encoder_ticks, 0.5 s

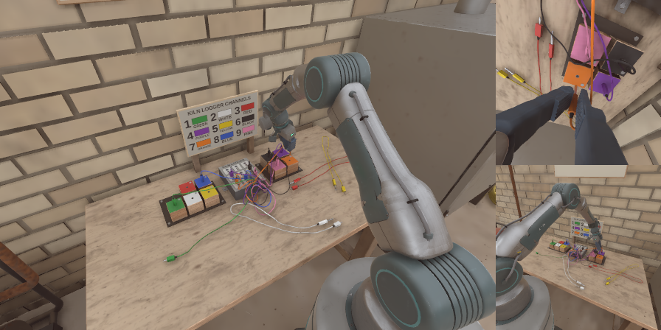R joints 16 53 75 -29 47 94, 685 -279 143, 4 -38 -92, 100 0 4, 10. Torso joints 282. Base. Camera 45 324 760, 66 -40 -64, -54 -84 -3
2229,2647,2902,1719,2587,3112,10,282,0,0,2048

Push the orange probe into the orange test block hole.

2229,2659,2899,1716,2580,3118,0,283,0,0,2048
